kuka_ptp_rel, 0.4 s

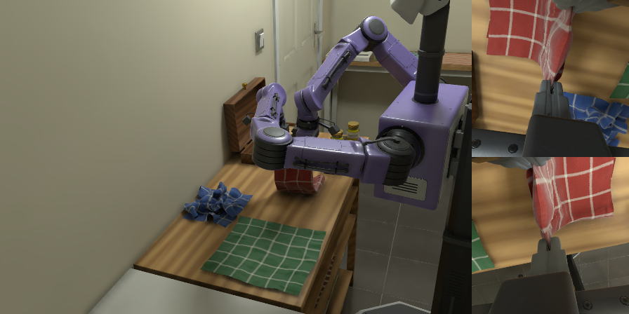R joints 135 1 62 103 -28 -75 93, 374 59 953, 5 -5 -100, 13 -99 5, 3. L joints 100 33 87 100 -44 -108 -71, 478 72 953, -3 -6 -100, -14 99 -5, 3. Torso joints 689. Base. Camera -167 1277 1642, 50 -74 -45, -85 -53 -7

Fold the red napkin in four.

R: PTP_REL {A1 -4.07, A2 -7.20, A3 -1.20, A4 -4.76, A5 -2.64, A6 3.57, A7 1.25}
R: GRIP(0.0)
L: PTP_REL {A1 -3.88, A2 5.77, A3 -1.28, A4 4.06, A5 -5.73, A6 3.47, A7 -3.56}
L: GRIP(3.9)
